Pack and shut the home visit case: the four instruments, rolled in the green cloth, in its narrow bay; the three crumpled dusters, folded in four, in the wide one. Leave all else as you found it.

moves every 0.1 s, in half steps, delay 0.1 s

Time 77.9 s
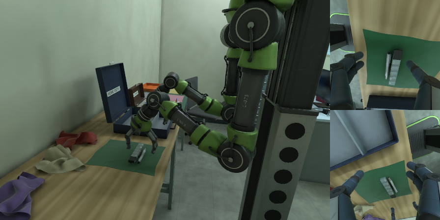C518 R492602516496600491589500455093t500444645i512554647m488554647e588582507 L479611453501600505401500517092t500556646i512447647m488446647e563582399

R505510463500488500500t500512500i500488500m500489500 L516506499t500489500i500512500m500512500
R505510463500488500500t500512500i500488500m500489500 L518506498t500489500i500512500m500512500
R505508463502488499500t500512500i500488500m500488500 L518506496t500489500i500512500m500512500
R505508463502488499500t500512500i500488500m500488500 L516506497t500488500i500512500m500512500
R504508461502488499500t500512500i500488500m500488500 L516508497t500488500i500511500m500512500
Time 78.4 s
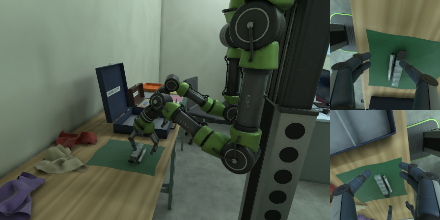C518 R493604508497600492593500464055t500464646i512536647m488537647e590582508 L483612452501600505401500517056t500538646i512465647m488465647e566582396

R505510463500488500500t500502500i500498500m500498500 L516508499t500493500i500505500m500505500
R505510463500488500500t500506499i500495499m500495499 L518508498t500494500i500505500m500505500
R505508463500488500500t500501500i500499500m500499500 L516506499t500497499
R503508463500490500500t500505499i500496499m500496499 L516506499t500494498i500505499m500505499
R504510465500490500500t500502500i500497500m500497500 L514508498t500497500i500501500m500502500
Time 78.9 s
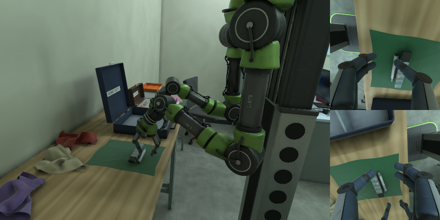C518 R493606502498600493596499471039t500472645i512528646m488529646e591581509 L485614452501600505401500517037t500528646i512474647m488474647e568582395

R505516469500490500500t500502500i500498500m500498500 L514510498t500499500
R507520470502490499500t500505499i500496500m500496500 L514512498t500501501m500499500
R509524474t500501500i500500501m500499500 L514512498
R509526476502494499500t500499500m500499500 L512512498
R510528480t500497501i500501500 L510514499
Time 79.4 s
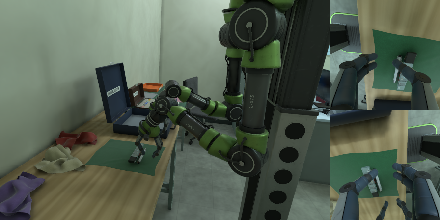C518 R494609495499600494597499477031t500477645i512524646m488525646e592581510 L488616452501600505401500517033t500526645i512475647m488475646e570582393

R510530480500496500500 L508514499
R511530482500496500500 L510514499
R509530482501494502500 L510514499
R510530480 L510514499
R510530480500496500500 L510514499
